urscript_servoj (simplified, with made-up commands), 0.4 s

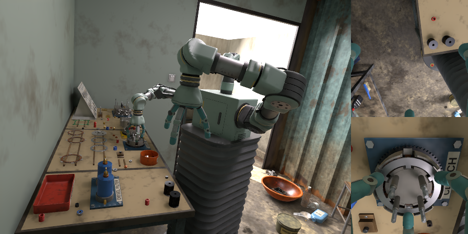R joints 97 98 -108 131 -127 98 54, 268 -451 61, 0 2 -100, -64 76 1, 80, tips 0 -49 146, 43 23 147, -42 22 147. L joints 123 37 -100 89 -108 125 -82, 495 215 343, 0 0 -100, 0 -100 0, 142, tips 0 82 147, 71 -41 147, -71 -41 147. Torso joints 390. Base. Camera 937 683 550, -63 -73 -24, -77 62 13
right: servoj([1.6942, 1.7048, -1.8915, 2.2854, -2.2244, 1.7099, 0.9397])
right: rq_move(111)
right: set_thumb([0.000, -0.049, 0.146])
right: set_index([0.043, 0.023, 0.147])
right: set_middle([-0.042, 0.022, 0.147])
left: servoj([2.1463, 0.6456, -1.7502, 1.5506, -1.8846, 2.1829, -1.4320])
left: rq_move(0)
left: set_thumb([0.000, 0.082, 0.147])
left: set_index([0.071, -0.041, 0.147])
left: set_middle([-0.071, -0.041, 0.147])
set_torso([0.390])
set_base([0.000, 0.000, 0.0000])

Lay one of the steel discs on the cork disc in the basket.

right: servoj([1.6761, 1.6974, -1.9177, 2.2771, -2.2298, 1.6615, 0.9638])
right: rq_move(138)
right: set_thumb([0.000, -0.038, 0.145])
right: set_index([0.021, 0.013, 0.142])
right: set_middle([-0.020, 0.012, 0.142])
set_base([0.000, 0.000, 0.0002])
